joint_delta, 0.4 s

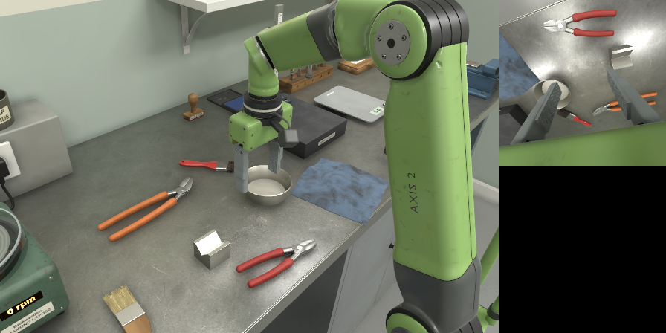R joints 15 18 99 -21 75 -34, 367 -99 154, 0 -1 -100, 2 100 -1, 76. Camera -26 359 603, 55 -61 -58, -72 -69 4

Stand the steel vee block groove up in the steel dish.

R389553560549365667500
